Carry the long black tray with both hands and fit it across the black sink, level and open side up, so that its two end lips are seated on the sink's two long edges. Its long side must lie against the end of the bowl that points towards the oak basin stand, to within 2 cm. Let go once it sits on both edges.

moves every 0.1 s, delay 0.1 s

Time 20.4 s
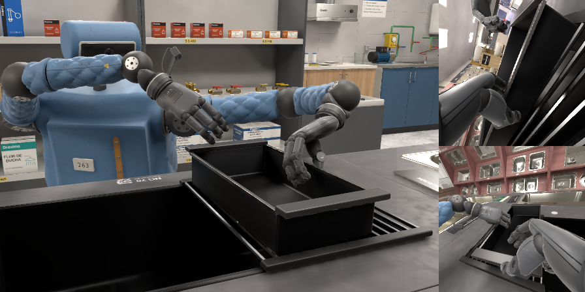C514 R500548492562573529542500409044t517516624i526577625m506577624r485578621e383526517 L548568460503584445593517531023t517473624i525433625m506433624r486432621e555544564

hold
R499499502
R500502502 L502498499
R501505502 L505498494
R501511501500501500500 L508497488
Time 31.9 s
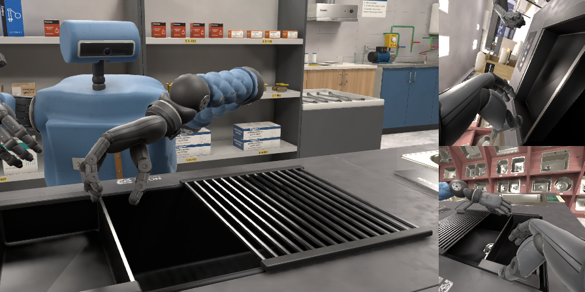C514 R411549457560576523538498408063t517507624i527586624m506586624r484586621e314537516 L462558414497581441594523526042t517483623i526424625m506424625r485424621e519526516

hold
hold
L500497502
hold
L499498502
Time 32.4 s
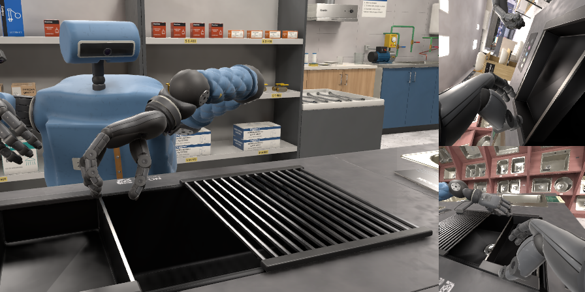C514 R412549456560576523538498407063t517507624i527586624m506586624r484586621e315537516 L462557414497581441594523526042t517483623i526424625m506424625r485424621e519526516

R499499501
hold
hold
hold
hold
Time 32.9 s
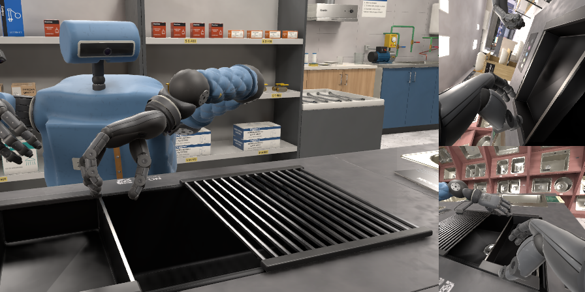C514 R411549456561576523538498407063t517507624i527586624m506586624r484586621e314537516 L462557414497581441594523526042t517483623i526424625m506424625r485424621e519526516

hold
hold
hold
hold
hold
